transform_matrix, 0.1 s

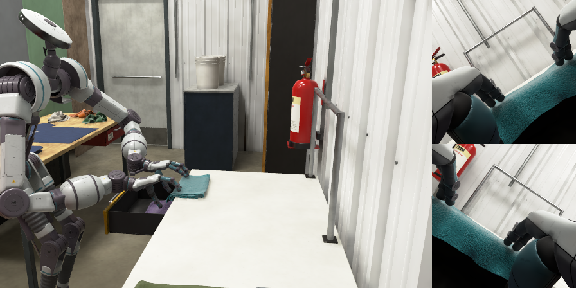R 669 -68 784, 70 5 -71, 71 6 71, 110, tips 21 -7 153, 30 124 154, 6 124 154. L 667 111 790, 70 -6 -72, -71 7 -70, 110, tips 21 7 153, 30 -123 155, 6 -123 155. Base. Camera 1114 -1736 1502, -13 96 -26, 99 13 0
right matrix: -0.082 0.705 0.704 0.669 0.997 0.062 0.053 -0.068 -0.007 0.706 -0.708 0.784; gripper: 0.110; thumb: 0.021 -0.007 0.153; index: 0.030 0.124 0.154; middle: 0.006 0.124 0.154
left matrix: -0.091 -0.712 0.696 0.667 -0.996 0.068 -0.061 0.111 -0.004 -0.699 -0.715 0.790; gripper: 0.110; thumb: 0.021 0.007 0.153; index: 0.030 -0.123 0.155; middle: 0.006 -0.123 0.155
base: 0.000 0.000 0.000

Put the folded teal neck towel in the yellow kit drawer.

right matrix: -0.082 0.684 0.725 0.677 0.997 0.059 0.056 -0.066 -0.005 0.727 -0.686 0.785; thumb: 0.021 -0.006 0.153; middle: 0.006 0.124 0.155
left matrix: -0.090 -0.689 0.719 0.674 -0.996 0.064 -0.064 0.110 -0.002 -0.722 -0.692 0.789; thumb: 0.021 0.008 0.153
